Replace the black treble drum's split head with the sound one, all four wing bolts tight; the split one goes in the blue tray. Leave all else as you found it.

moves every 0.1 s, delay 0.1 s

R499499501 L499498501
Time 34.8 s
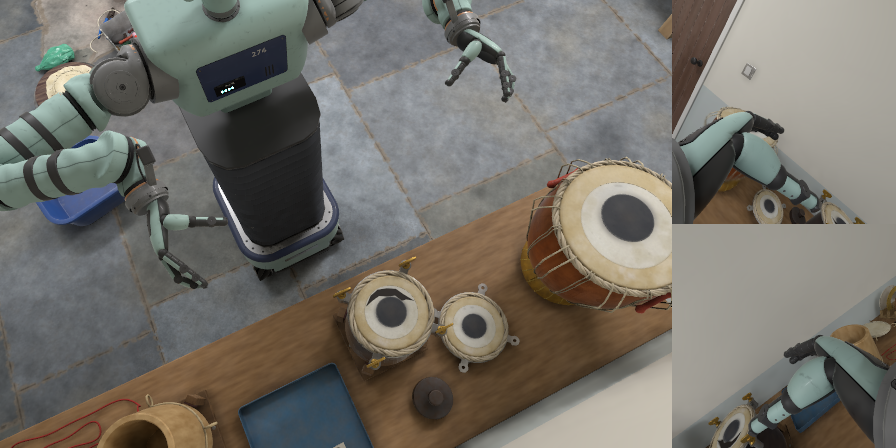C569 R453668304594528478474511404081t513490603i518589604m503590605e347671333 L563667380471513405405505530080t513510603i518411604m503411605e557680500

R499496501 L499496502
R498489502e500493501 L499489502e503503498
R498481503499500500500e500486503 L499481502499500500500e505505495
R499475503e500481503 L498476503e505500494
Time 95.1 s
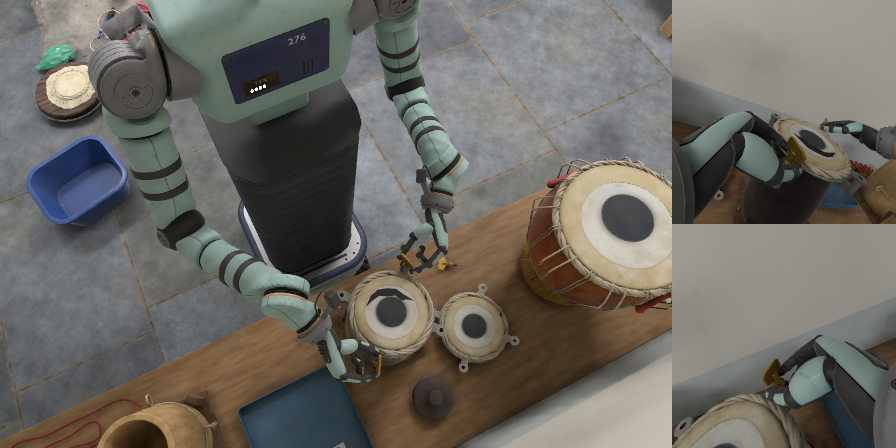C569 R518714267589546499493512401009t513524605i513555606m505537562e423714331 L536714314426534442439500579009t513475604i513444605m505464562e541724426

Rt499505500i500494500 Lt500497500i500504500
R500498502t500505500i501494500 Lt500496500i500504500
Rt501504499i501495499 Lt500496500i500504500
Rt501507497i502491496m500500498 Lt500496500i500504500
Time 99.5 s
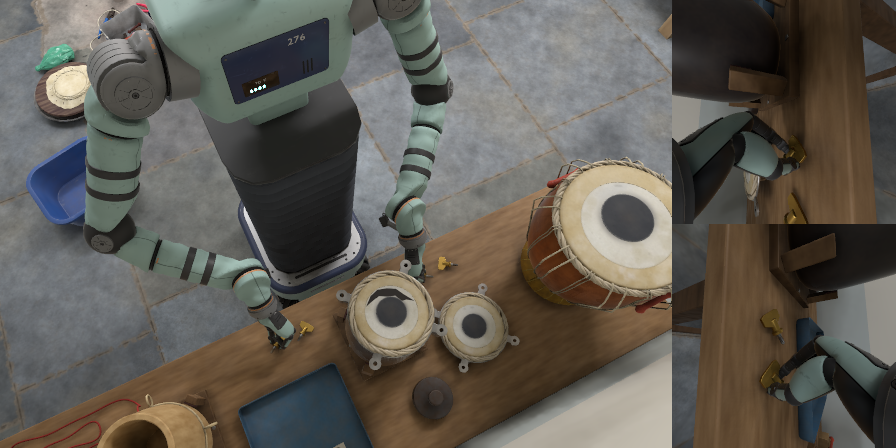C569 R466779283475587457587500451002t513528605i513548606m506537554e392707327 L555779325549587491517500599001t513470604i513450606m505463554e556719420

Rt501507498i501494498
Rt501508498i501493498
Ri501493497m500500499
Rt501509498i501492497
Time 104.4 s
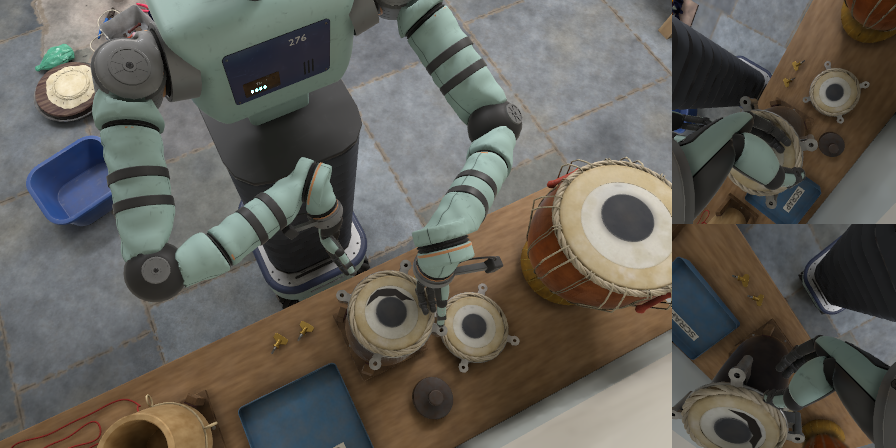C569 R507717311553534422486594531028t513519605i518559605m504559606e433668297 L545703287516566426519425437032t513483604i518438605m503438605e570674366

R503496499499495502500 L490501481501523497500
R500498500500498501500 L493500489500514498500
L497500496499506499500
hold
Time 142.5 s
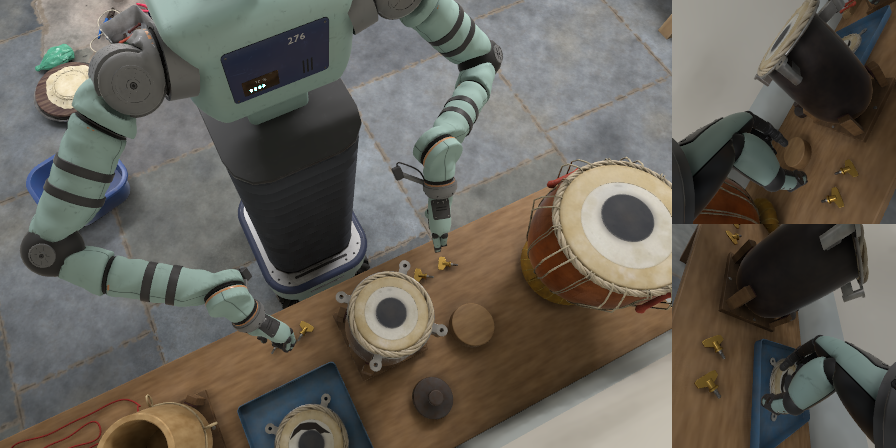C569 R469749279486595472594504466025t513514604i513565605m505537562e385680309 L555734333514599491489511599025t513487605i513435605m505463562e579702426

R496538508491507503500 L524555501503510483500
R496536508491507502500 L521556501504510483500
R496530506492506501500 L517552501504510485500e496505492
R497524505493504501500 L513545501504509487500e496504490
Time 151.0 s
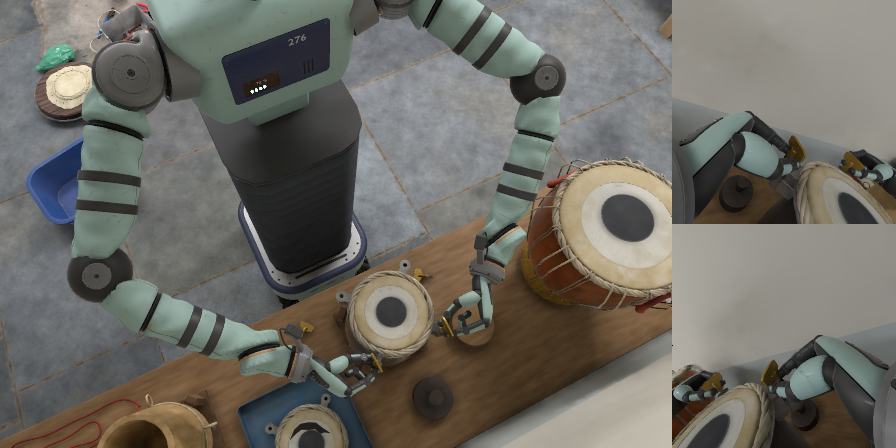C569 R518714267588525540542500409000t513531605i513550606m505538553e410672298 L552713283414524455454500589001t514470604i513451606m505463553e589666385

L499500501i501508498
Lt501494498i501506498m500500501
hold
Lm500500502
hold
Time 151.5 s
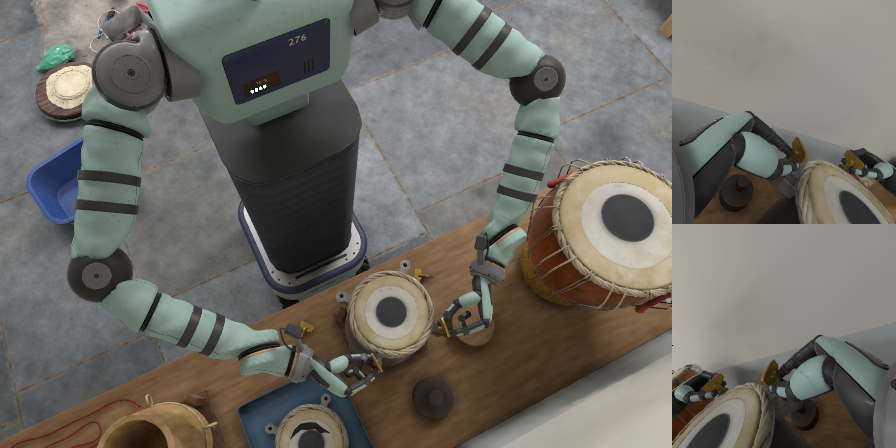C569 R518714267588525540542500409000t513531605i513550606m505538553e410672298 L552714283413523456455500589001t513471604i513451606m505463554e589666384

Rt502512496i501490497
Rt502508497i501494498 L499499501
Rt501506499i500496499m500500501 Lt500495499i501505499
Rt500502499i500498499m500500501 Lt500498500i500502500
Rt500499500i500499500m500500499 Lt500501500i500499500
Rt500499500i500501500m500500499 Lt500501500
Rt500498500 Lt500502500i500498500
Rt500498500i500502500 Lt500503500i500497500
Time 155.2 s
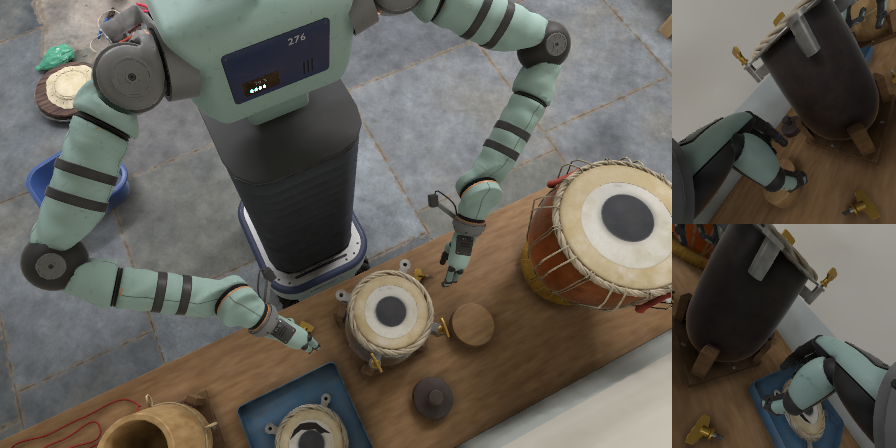C569 R485747283516599495581484443026t512513604i513566605m505537562e392670302 L559748319491598483508518598026t513487604i512434605m505463562e596669405

R497551520476496525500e534541510 L486551514505502464500e474545483
R498545516480498523500e534538512 L488545511505500469500e471541483
R498533512486499517500 L490533508505499477500
R499520509491500511500 L493520505504499485500
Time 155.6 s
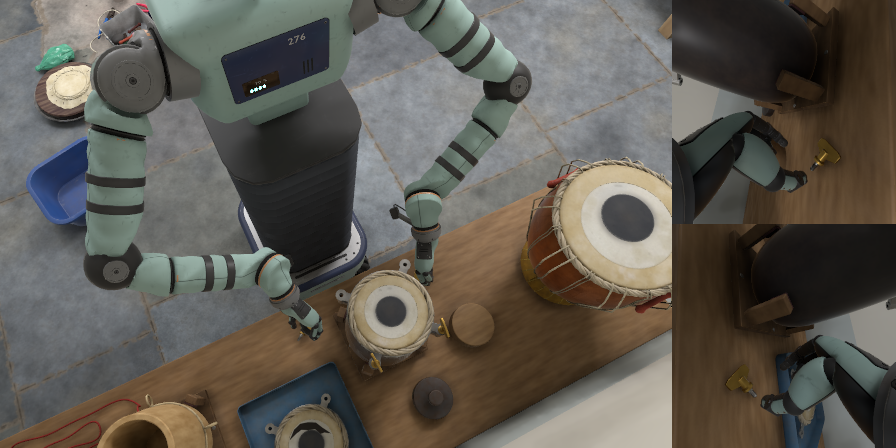C569 R483769289483591463587496451026t512513604i513566605m505537562e406688306 L556769324539591489517504598026t513487604i512434605m505463562e586689400

R499510505495500506500 L496509504502500492500
L498502502
hold
R500499501
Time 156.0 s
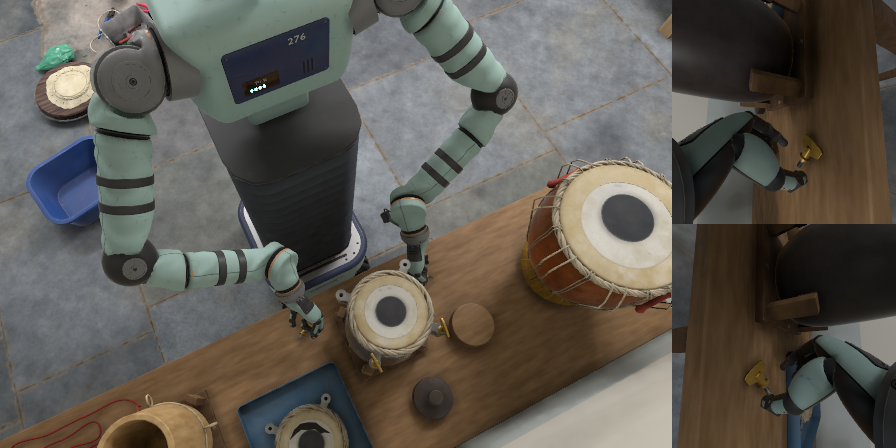C569 R482773290476587457587500451026t512513604i513566605m505537562e411693309 L555773325549587492517500599026t513487604i512434605m505463562e581694398

Rt500502500i500498500 Lt500498500i500503500
R500502501t500505500i500495500 L499502500t500495500i500505500
R500506501 L499506500500499500500i500505500
R499509501t500504500i500495500 L499509500t500496500i500506500
R499511501t500504500i500495500 L499511500t500496500i500506500
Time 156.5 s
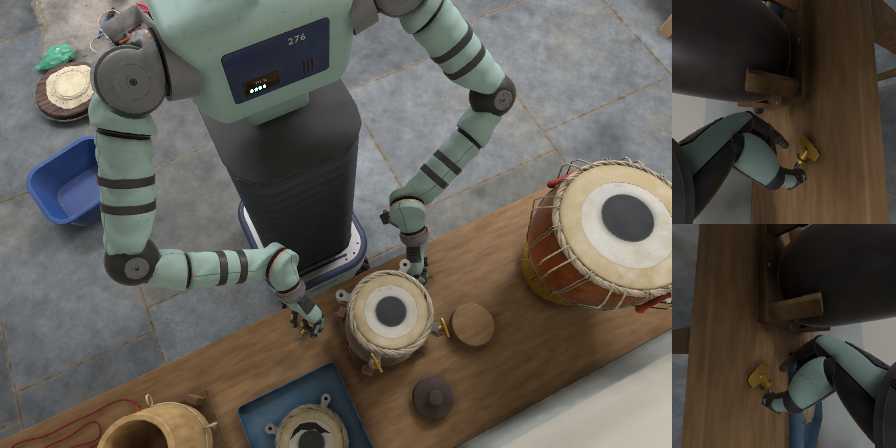C569 R482775291476587457587500451021t513516604i513562605m505537562e411694309 L555775325549587492516500599020t513484604i513438605m505463562e580695398

R500509501t500504500i500495500 L499509501i500506500
R500505501t500504500i500495500 L500505501t500496500i500506500
R499502501t500504500i500495500 Lt500496500i501506500
Rt500505500i500495500 Lt500496500i501506500
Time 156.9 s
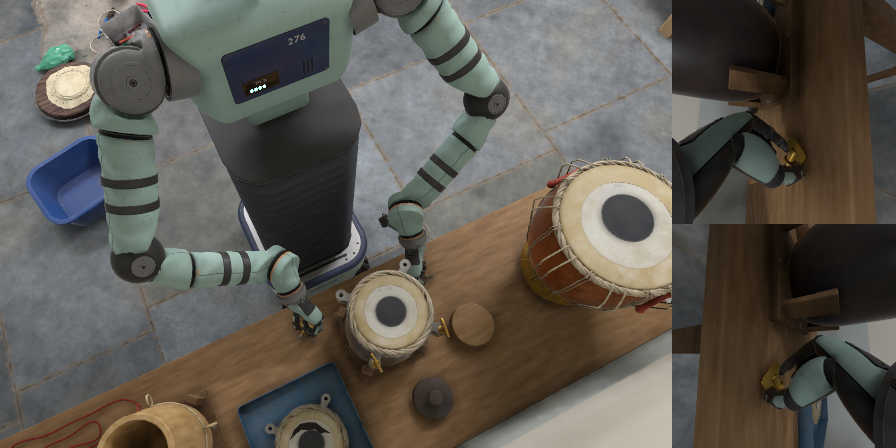C569 R482779291476587457587500451014t513520605i513557605m505537562e413696311 L555779325549587493516500599014t513480604i513444606m506463562e578698397

Rt501505500i501494500 Lt500496500i501507500
Rt501505500i501493500 Lt500496500i501508499
Rt501505500i501492500 Lt500496500i501509499
Rt500505500i501491499 Lt500496500i501509499
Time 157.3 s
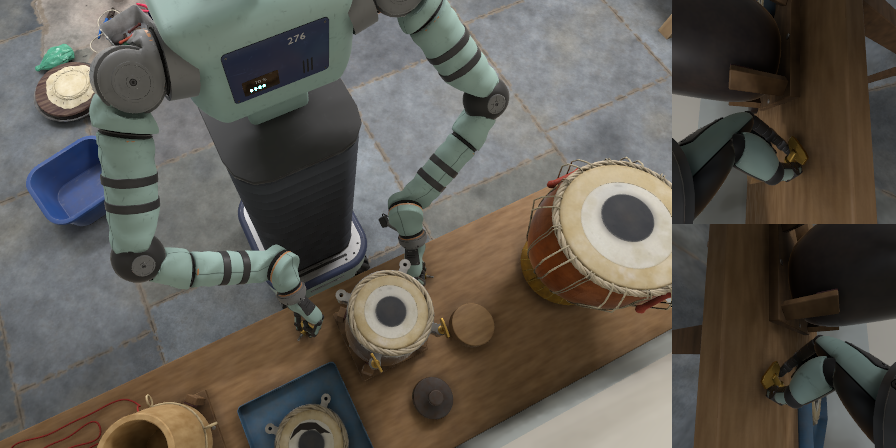C569 R482779291477587457587499451008t512525605i512554606m505537562e413697311 L555779325549587492516500599006t513475604i513450606m506463562e578698397

Rt500505500i501489499 Lt500495500i501505499
Rt500505500 Lt500496499i501507498
Rt501504498i502491497 Lt501491497i501510496m500500498
R498500501t501508497i502487495m500500498 Lt502487495i502512495m500500497
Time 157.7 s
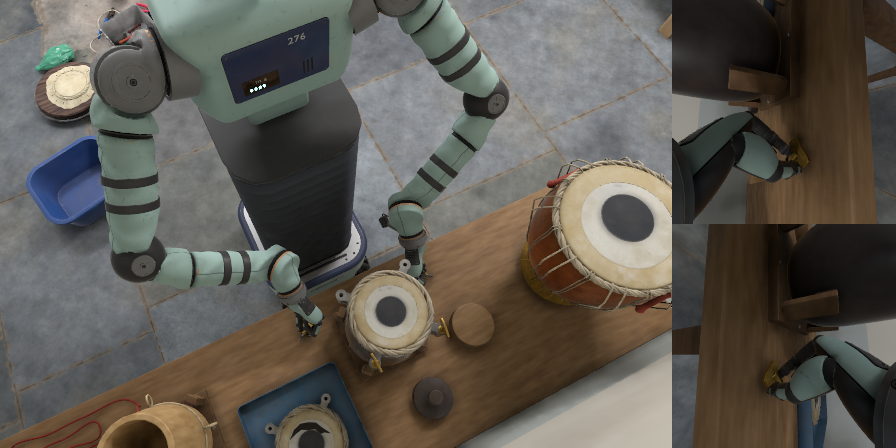C569 R483779291477587457587499451002t512529605i513551607m505537562e413697311 L555779325548587492516500599003t512475605i513454606m506463562e578698397

R498495501503501498500t502512496i503483494m500500497 L500494501500499504500t503485495i502510495
R498487500507501495500t501512496i502486495e492487491 L500486501499498508500t503484496i502511496m500500497
R498475499512502491500t501509497i502491497m500500497e484477485 L501475501498497515500t502488497i501508497e519480506
R498465500518503486500t501510497i502490497e476470485 L501465501498496521500t501493499i501506498m500500497e525471510
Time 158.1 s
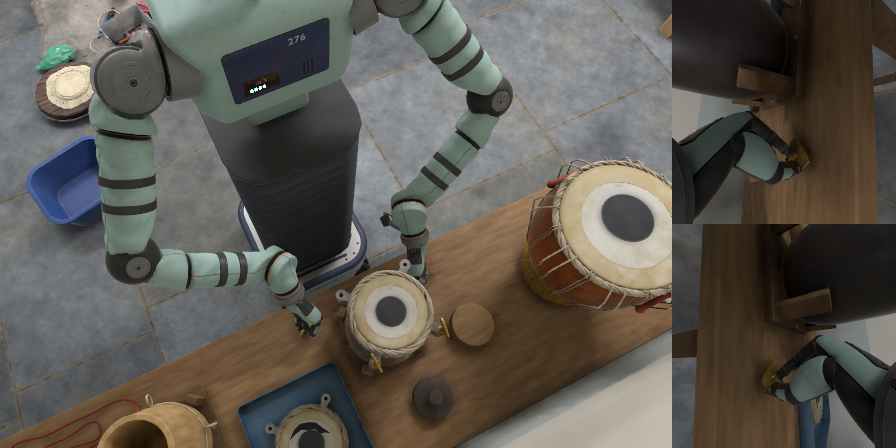C569 R482777291480590461587498451001t513528605i513547606m505537560e410694309 L554776325543590493514501599002t513474604i514455606m506463559e580696398

R498455500522504481500t501511496i502489496m500500497e468464486 L501455502498494528500t501492498i501509497e528466516
R498447500525505478500t502513495i502487495 L500448502496493533500t502490498i502510497m500500498e528462521
R498445502527506476500m500500497 L499445503495493535500t502488497i502511497m500500498
R498445502527507475500t502512496 L499444504495492535500t502487496i502513495m500500498
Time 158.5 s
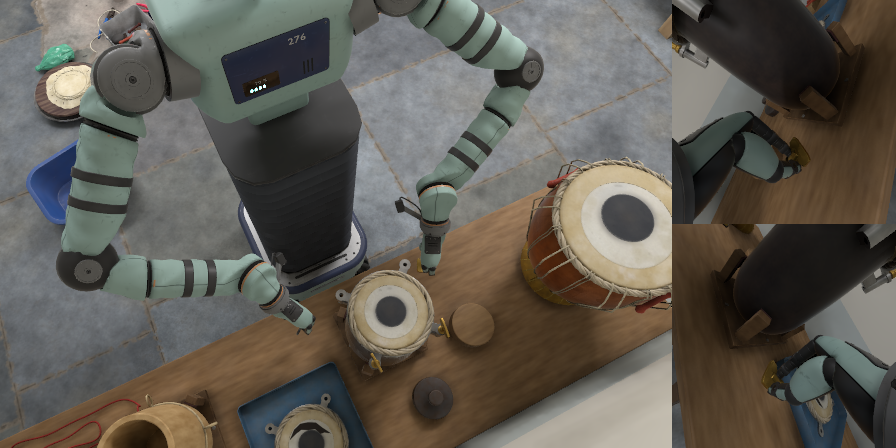C569 R482758292504600492582493444001t513529604i514548606m505537556e397679303 L554758325505599490503509600002t513474605i513454606m506463556e591682405

R498445502525509474500m500500498 L499445504495490535500i502513495m500500498
R498446503524511473500 L498446504494489535500t502486495m500499498
R498446504523513473500 L497446504492488534500i502510496
R500447505522515473500m500501499 L495447504491486533500
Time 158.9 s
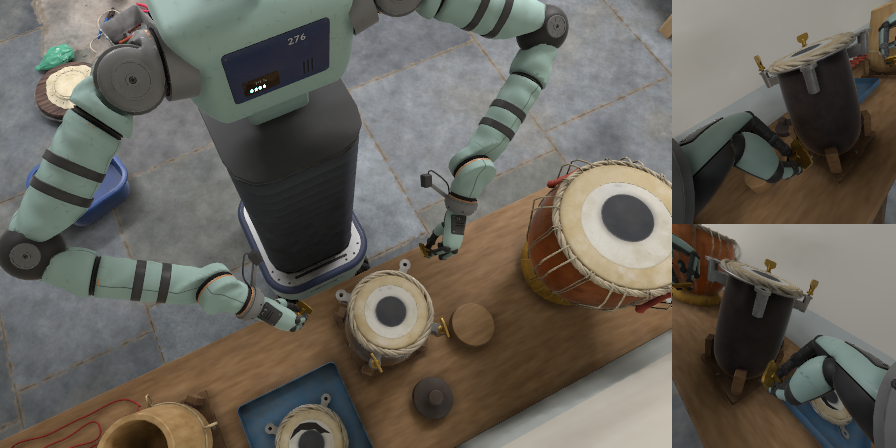C569 R483734294543587526569487429001t513529604i514548606m505537554e382668306 L552734326457588479482514597003t513475605i514457605m506463553e598669418

R507452507520517474500 L490452499491484532500
R514459507518520475500 L485459494491482531500i501513495
R522470506516522476500e506571541 L481471487491481528500
R528482506513522479500e526580546 L478483481491481524500
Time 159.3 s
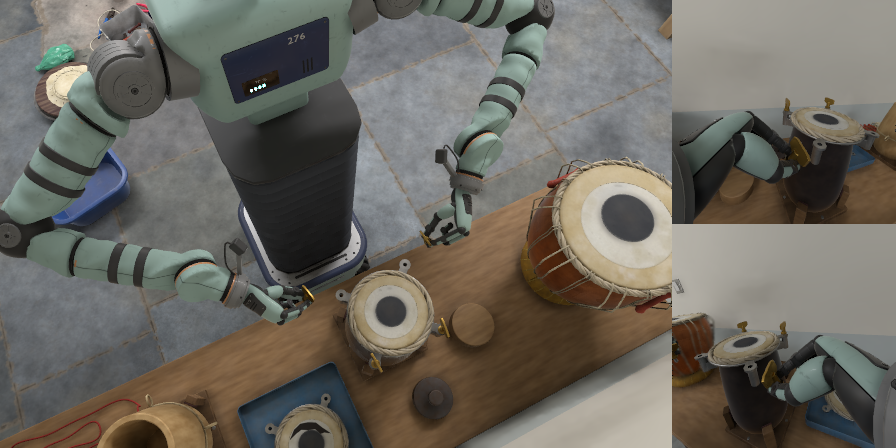C569 R487713296578554532544490411001t513529604i514548606m505538553e372680318 L546712325429555456453510588002t513473604i514454606m506462553e595678431

R528492505510520484500 L478493480492483519500
R525500503508516488500 L481500483494486514500e448555494
R517502503505511492500 L487502489497491509500e463533495
R508502502502506496500 L493502495499495504500e479517498
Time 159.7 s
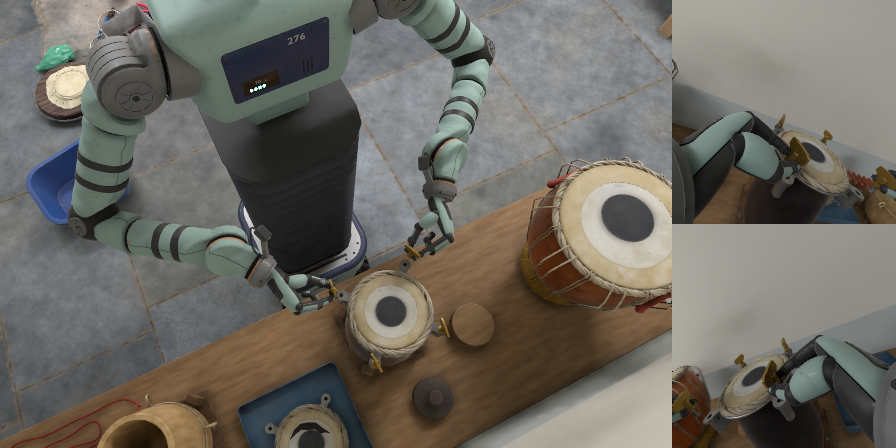C569 R500708298595528514515498401001t513529604i514548606m505538553e386709336 L537708316430528434432502573002t513473604i513454606m506462552e574707431

R503501502t502508498i501491497m500500499 Lt503490498i502510497
Rt502505499i500494498m500499500 L498500500t502493499i501507498m500500501
Rm500500501 Lm500501502
Rt501507498m500500502
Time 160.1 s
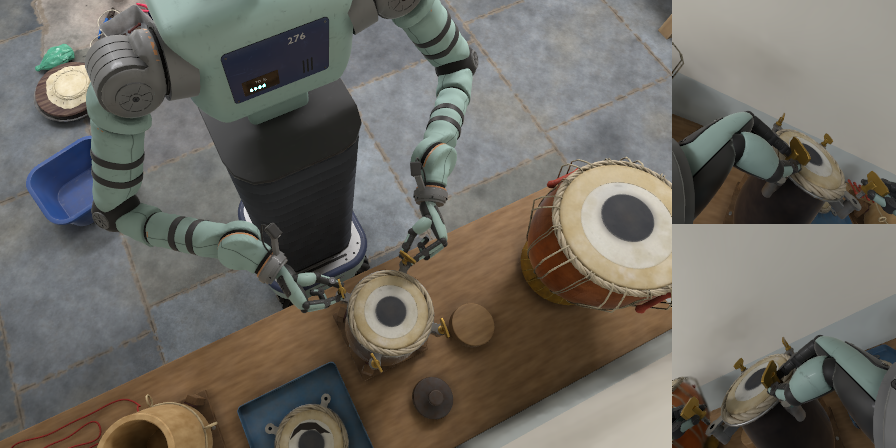C569 R502709298596525510510500401002t513528604i514548606m505538553e390714341 L536708314432525431429500570003t513473605i514454606m506462553e568711430

Rm500500502 L500499501499500500500t502491497m500501502
L500499502498500501500
L501500502498500501500
R499500501500500501500 L502502502497500502500
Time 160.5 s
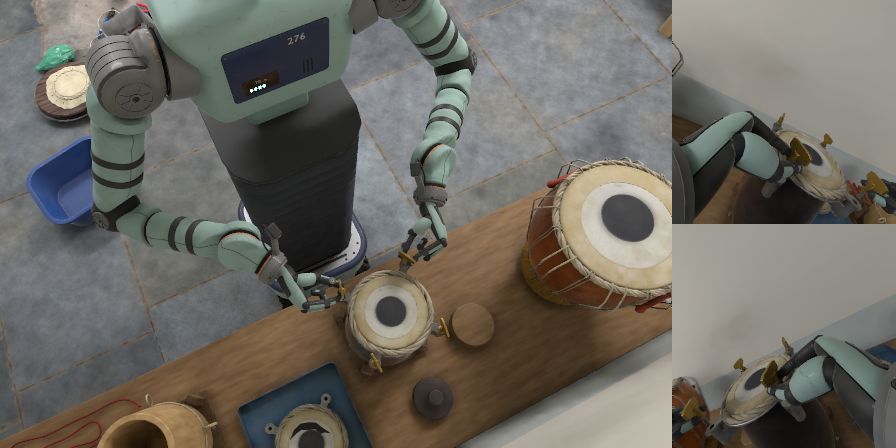C569 R502709298596525510510500401002t513528604i513548606m505537555e390714341 L536709314432524431429500570002t513474605i514455606m506463555e568712431

R499501501499500503500 L502503502496500502500
R499501501498500503500 L500503502
R499502501499500502500 L500502501
R499503501 L500502501
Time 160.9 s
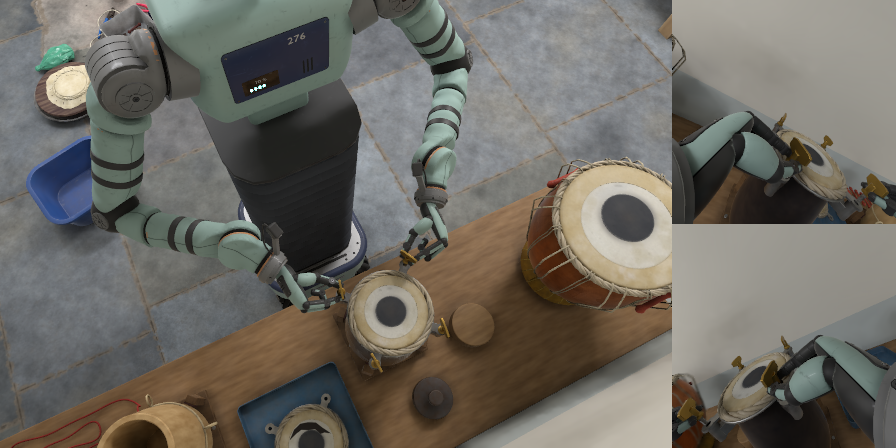C569 R502710298596528509510499401002t513528604i513548606m505537555e390713341 L537710315432520430429502570002t514474605i514455606m506463555e566713433

R500503501500500501500 L500502501
R500502502 L499502501500502500500
R500502502 L500502500500504500500
R500502501500496500500 L500502499500509500500t501490498
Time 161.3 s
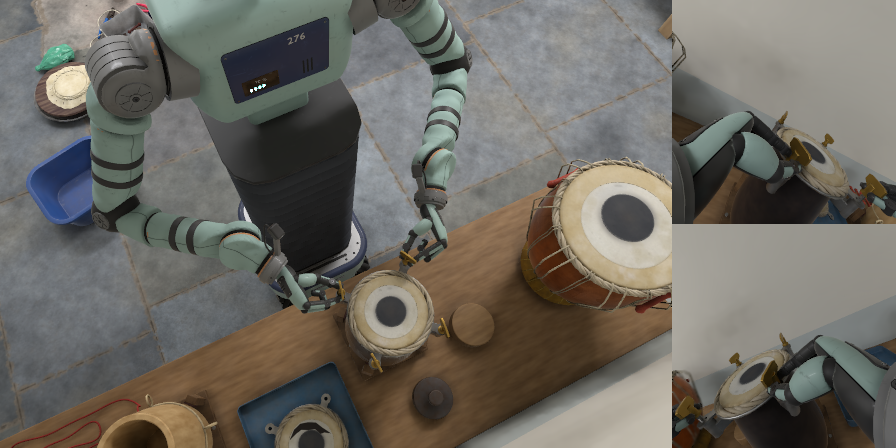C569 R502711298595530509510499401002t513528604i513548606m505537555e390714341 L537712315431520431430502571002t514474605i514455606m506463555e567712433

R500503500500491500500t501507498m500500501 L500502499500514500500t500489497i501508497
R500498501500502500500t500508498i501492498 L500499501500495500500t500488497i501509497m500499499
Rm500500499 Lt500489497
R498498503500503500500 Lm500499498
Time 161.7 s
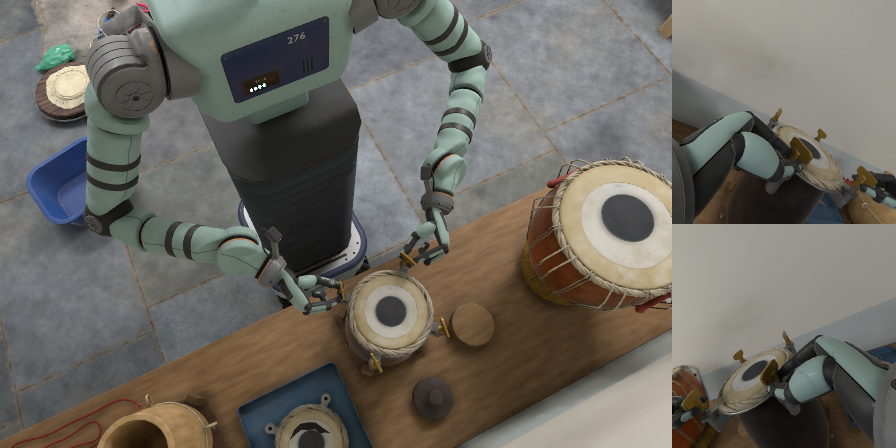C569 R502712298595529515516498401002t515529604i513548606m505537556e389713340 L537712314424519438437502578002t515474605i514455606m506463555e570710431

Ri501491497
L500499500
hold
Rt500507498i501493498 L500499501500501500500t500487496i502510497
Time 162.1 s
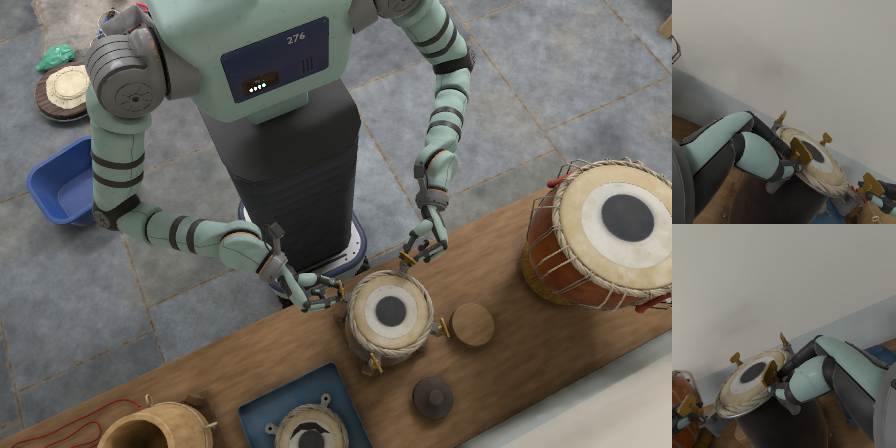C569 R502711299595529509510499401001t513529604i513548606m506537555e390714342 L537712315429519432431502572003t514474605i514455606m506462553e568712432

Rt500508497i501492497 L500500501500502500500t500486495i502511496
Rt500509497i502490497 L500501501500505500500t500485495
Rt500506498i501493498 L500501500500510500500i502512495
L501502498500514500500i502514495
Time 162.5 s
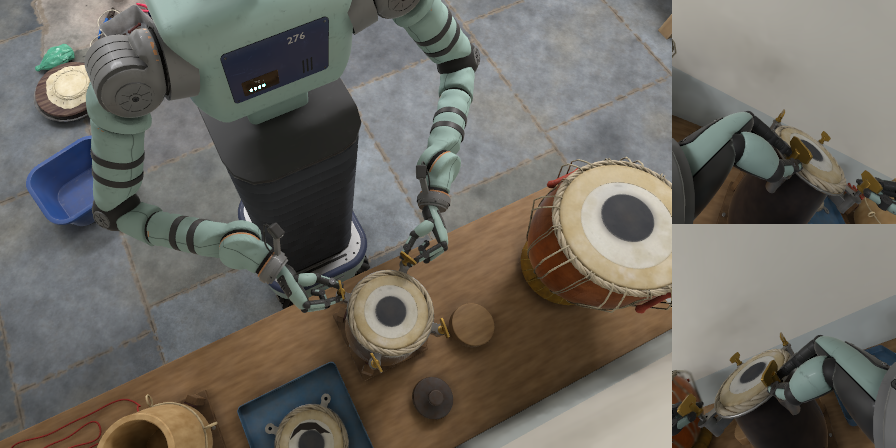C569 R502711299595529509510499401001t514529604i513548606m506537554e390714342 L536712315427519435434502575002t515473604i514454606m506462553e571709431

Rm500500501 L501503498501516500500
L500499500500500500500
hold
hold
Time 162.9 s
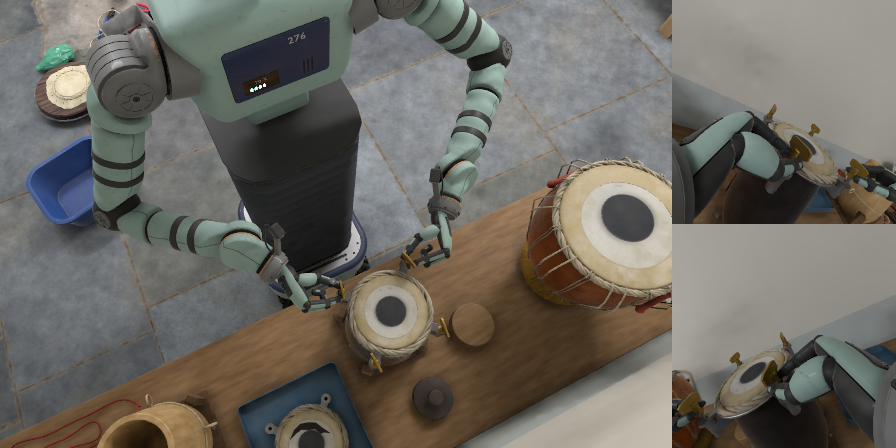C569 R502711298595529509510499401002t514529604i513549606m506537555e390714342 L537712314417518447447502585002t516472604i514454606m506462553e580701427

Lt497487496
hold
hold
hold
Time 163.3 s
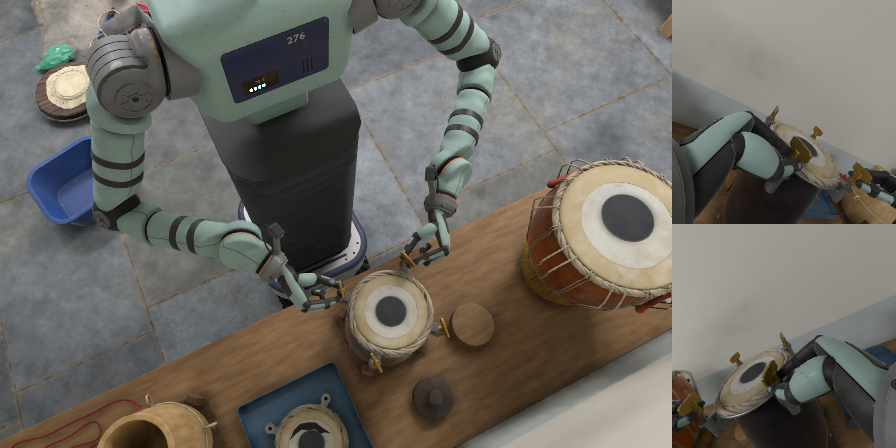C569 R502711298595529509510499401002t514529604i513549606m506537555e390714342 L536712314420518443442502581002t515473604i514454606m506462553e579703428

Rt500507498i502491497 L499499501
Rt500509497i502490496m500500499 L499498501
Rt499508498i501491497 L500498501
Rt499506498i500494498 L500497501
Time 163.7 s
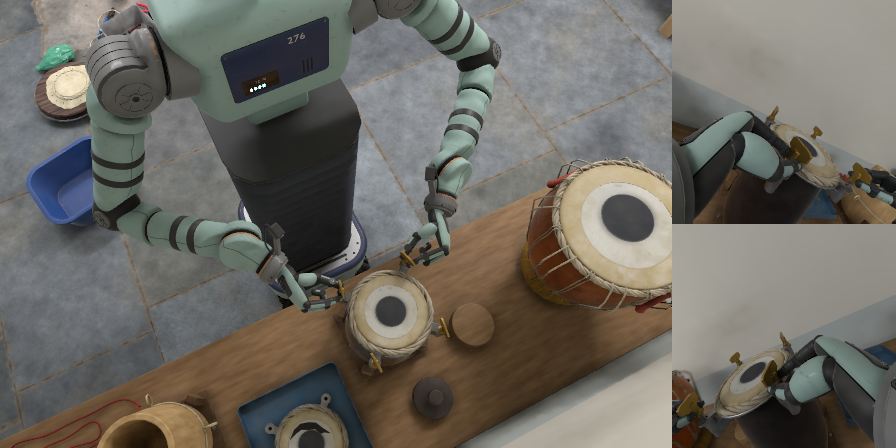C569 R502712298595529509510499401001t514529604i514548606m506537555e390714342 L536712314420518443442502581002t514473605i514455606m506462553e579703428

L500498501t499490497i502510497m500500499
Rt499507498i501492498 L500500500500501500500t499493498i501507498m500501500
Rt500508498i502491497 L500502500500505500500t500493498m500501501
Rt500509497i502489496m500500499 L499502499500510499500m500501502
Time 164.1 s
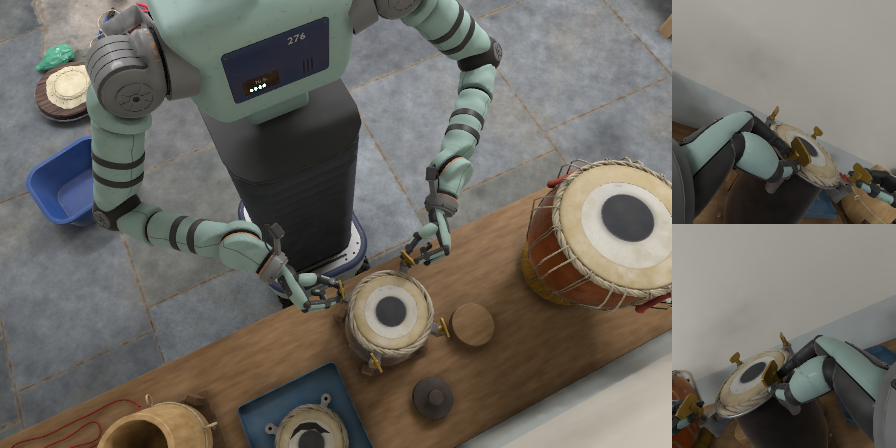C569 R502711298595529509510499401002t513529604i513549606m506537555e390714342 L537712314420518443443502582002t512473605i514454606m506462553e579702428

Rt500511497i502488496 L500501498500512499500t501492498m500500502
Rt500507498i501493498 L501502499501513500500t501490497i501509497
Rt499505498i500494498 L501501500501510500500t502489497i502510497m500499500
Rt499507498i501492498m500500501 L501501501500505500500t501488497i502512496m500500499
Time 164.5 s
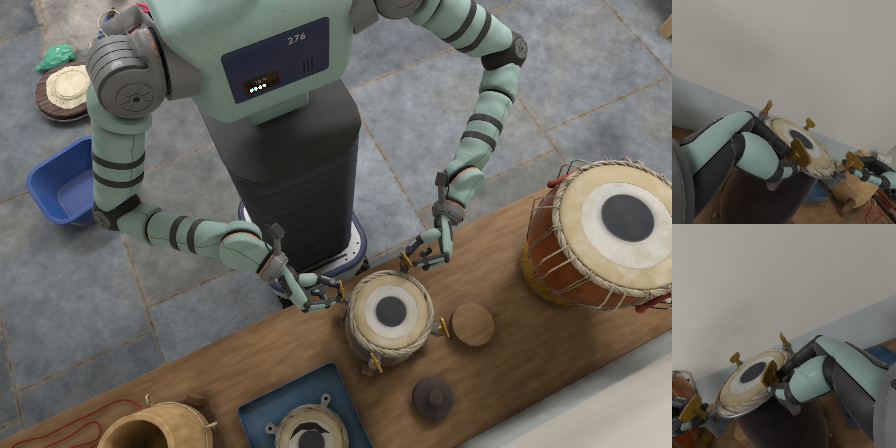C569 R502712298595529509510499401001t514529604i514548606m506537554e390714342 L536713314411518458457502590002t512473604i513454606m506463555e589690420

Ri501493498 Lt501488496i502514495m500500498
Ri501492497 Lt500489497i502513496
Rt500509497i502490496 Lt500488496i502514495
Rt500506498i501494498 Lt501488496i503516494
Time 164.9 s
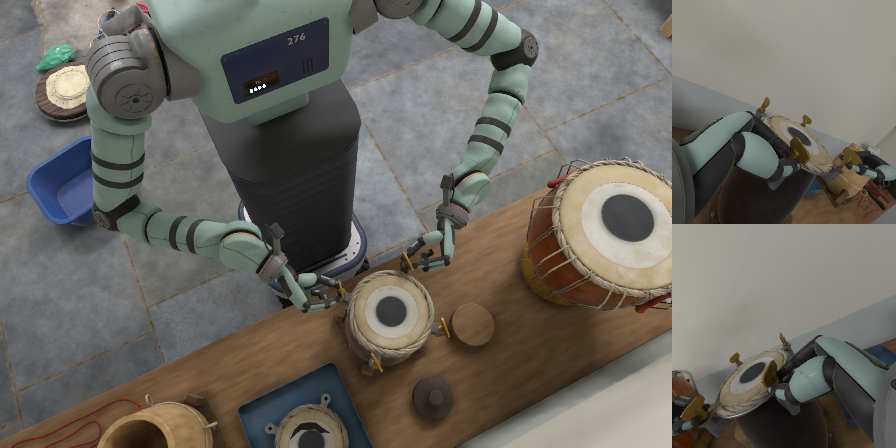C569 R502711298595529509510499401002t513529604i513548606m506537555e390714342 L536714314410518461461502592001t513472604i513453606m506463553e591687417

Ri501494498 L500499501
hold
R500497501m500500501
hold
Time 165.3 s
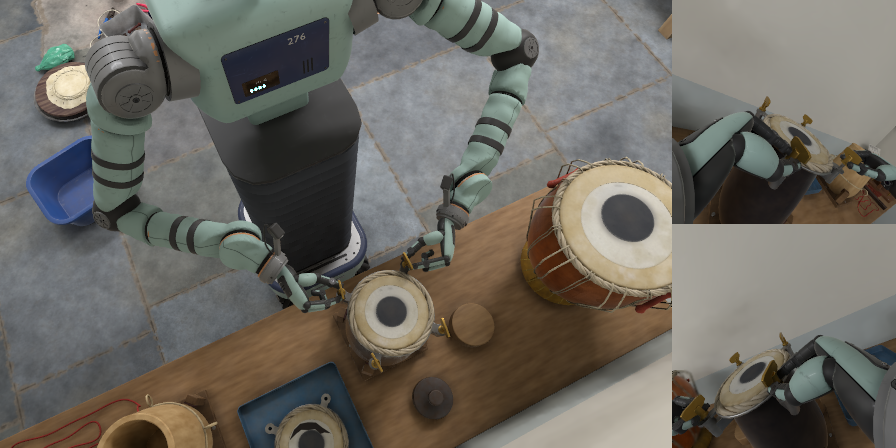C569 R502711298595529509510499401002t513529604i513548606m506538555e390714342 L537714314410518462461502592001t514472604i515453606m506463553e591686417

R500498501500500499500
R500500501
R499502501499499499500
R500502501499495500500
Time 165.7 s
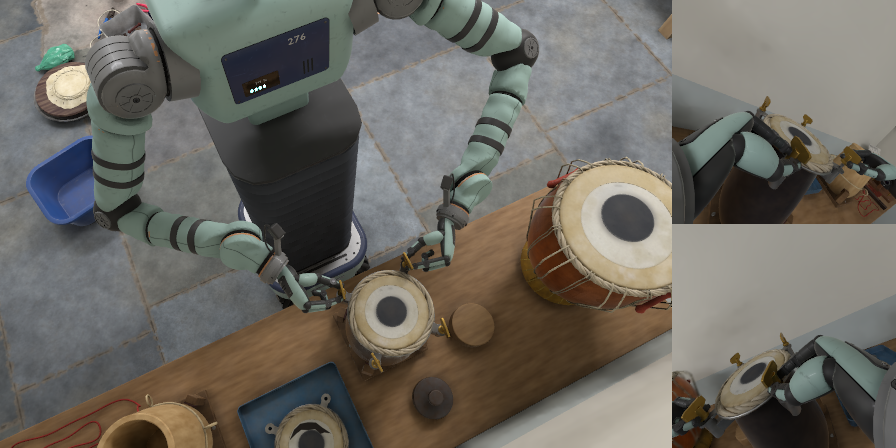C569 R503711298595529509510499401002t513529604i513549606m506538556e390714342 L537714314410518462461502592001t514472604i515453607m506463553e591686417

R500501500500490500500
R500501499500487500500
R500500499500485500500t501506498i501492498
R500500499500485500500t501508498i501491497
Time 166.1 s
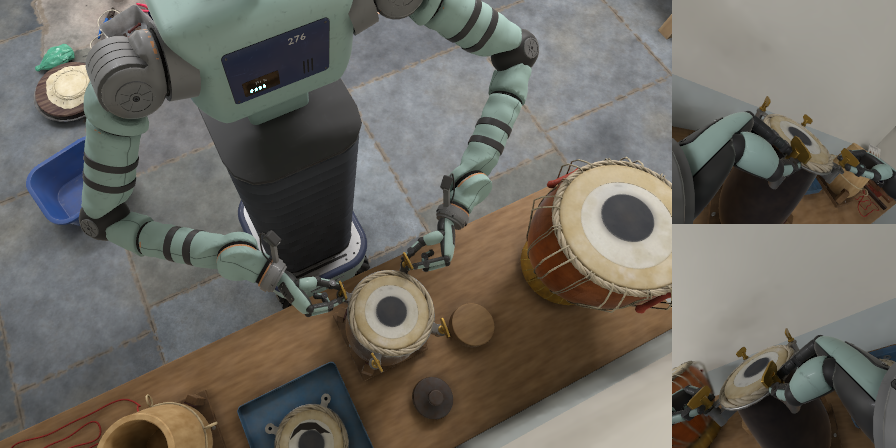C569 R503713298593529522523498403002t512529604i513549606m506538556e387708333 L537714314410518461461502592001t514472604i515453607m506463553e591686417

R499501499500487500500t502509498i502490497m500500499
R499501499500491500500i502488496m500500498
R498500500t501510497i502487496
Rt500509497i501489496m500500498
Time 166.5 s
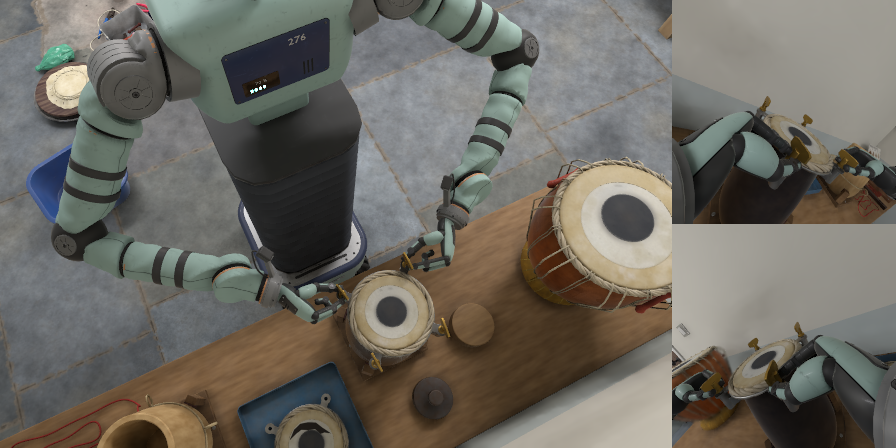C569 R503714298588528538540498408001t513530604i513549606m506538555e384695320 L537714314410518462461502592001t514472604i515454606m506463553e591686418

R499498501t500511496i502487495
Rt501512496
Rt501511496
hold
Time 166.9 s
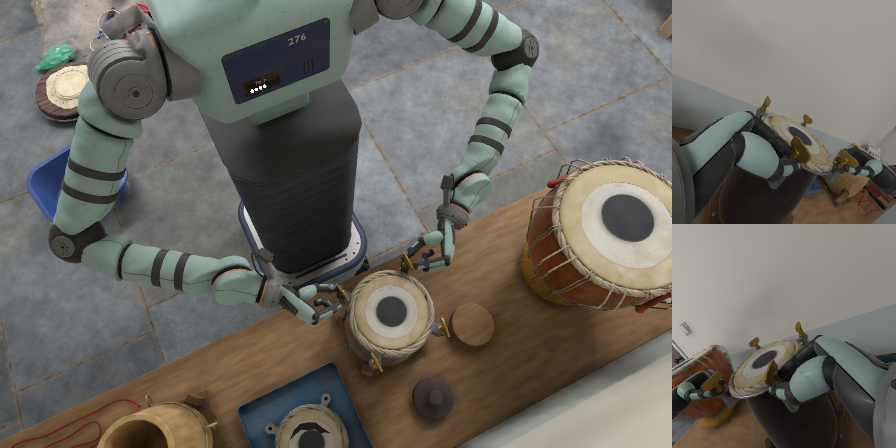C569 R503714298588528539541498409001t513530604i513548606m506538553e384695320 L537714314410518461461502592001t514472604i515453606m506463553e591687417

hold
hold
R498499502 L499498502
R497498503 L499498503
hold
hold
R499498502 L499498502
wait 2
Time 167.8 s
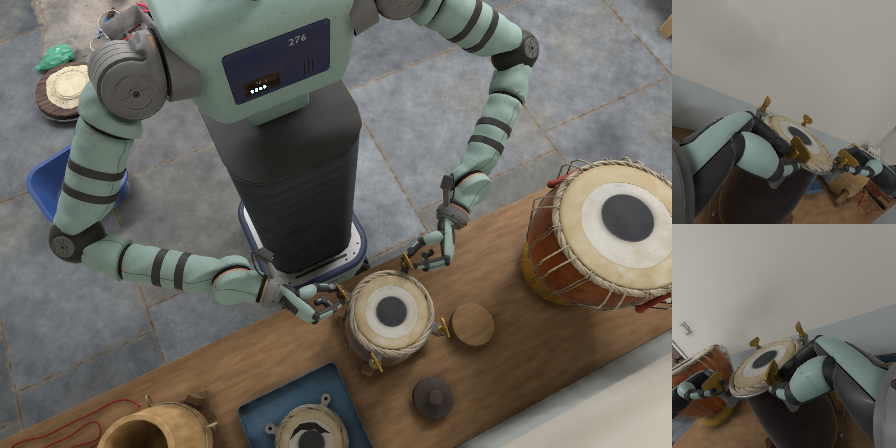C569 R503714298587528539541498409000t513530604i513549606m506538553e384695320 L537714314410518461461502592001t514472604i515453607m506463553e591687418

hold
R499498501 L499498501
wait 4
Rt500505498i501493498 Lt500494498i500508497
Rt501500500i500499500 Lt500499500i500501500
Rt500499500i500501500 Lt500501500i500499500
Rt500499500i500501500 Lt500502500i500499500
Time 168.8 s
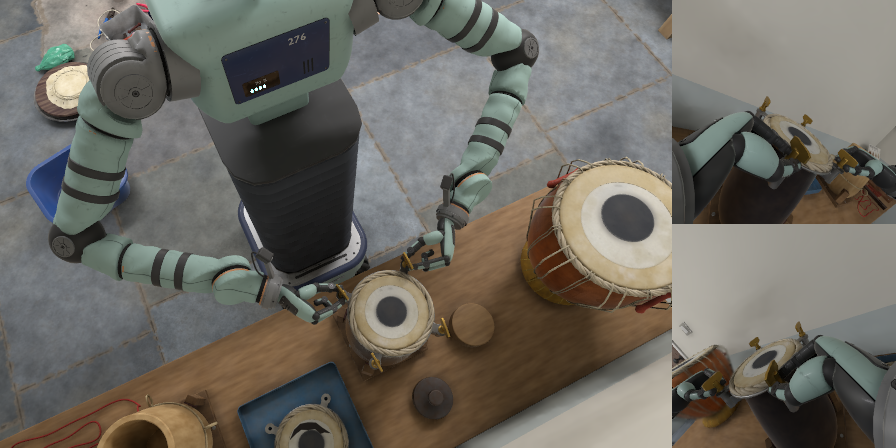C569 R503714298588528539541498409002t513529604i513550606m506538553e384695320 L537714314410518462461502592003t514473605i515452607m506463553e591687418

Rt500498500i500502500 Lt500502500i500499500
Rt500497500i500502500 Lt500503500i500497500
Rt500490500i499510499m500499503 Lt499509500i499487498m500501503
Rt500484500i500516498m500498504 Lt499516499i499480496m500500505
Rt500487500m500499506 Lt499514500i499479495m500500505
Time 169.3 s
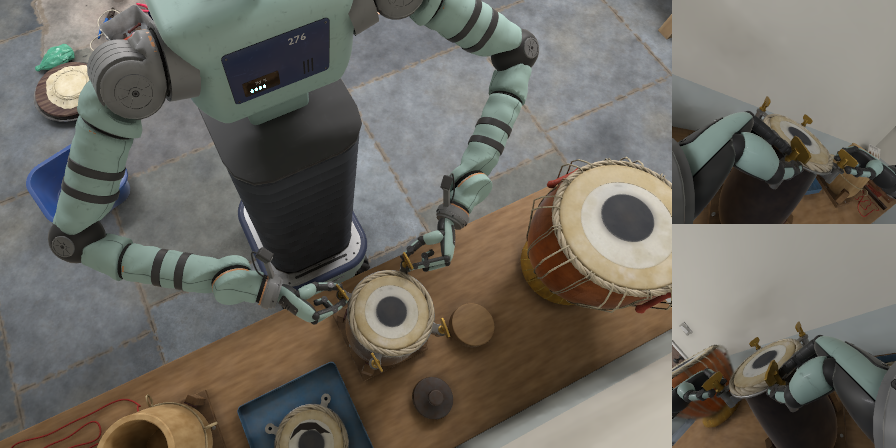C569 R503714298588528539541498409008t513525604i513554606m506537554e384695320 L537714314410518462461502592008t514477605i514449607m506463554e591687418

Rt500493500i500507500m500500505 Lt499507500i499490499m500500505
Rt500498500m500501505 Lt499500500i499499501m500500505
Lt500498500
Ri500499500 Li500503501
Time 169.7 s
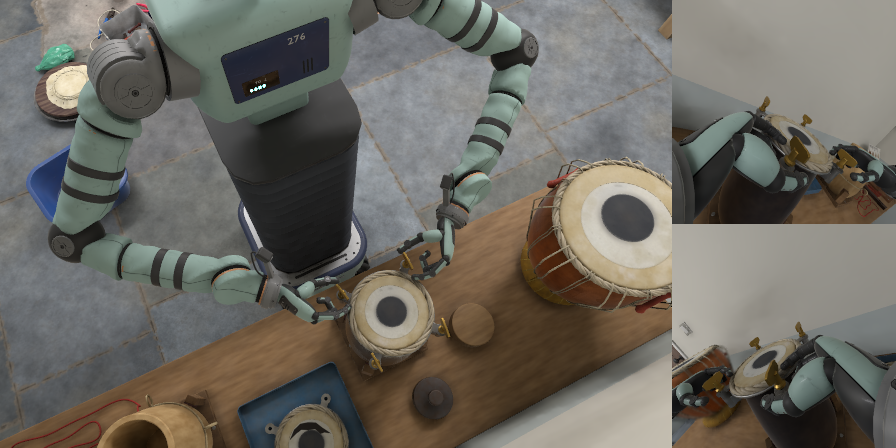C569 R503714298588528539541498409026t513513604i513567605m506536560e384695320 L537714314410518462461502592029t513489604i513431604m506463560e591687417

hold
Li499502501
hold
R498499501 L500499502
R496499502 L501499504
R492498501 L504498506
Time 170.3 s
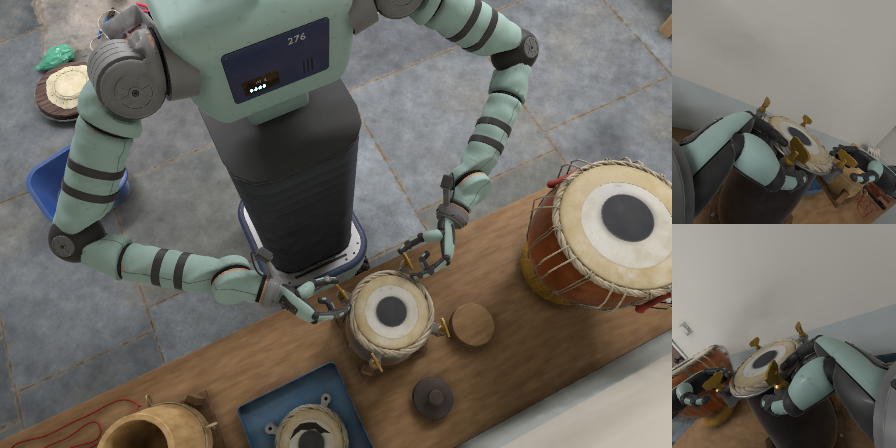C569 R503714298588528539541498409026t513513604i513566605m506537562e384695320 L537714314410518461461502592026t513487604i513434606m506463562e591687418

R488496499 L508496507
R486492498 L510492507501500499500
R486485497 L511486506501500498500i500500499
R488480498498498503500 L508482501502501494500
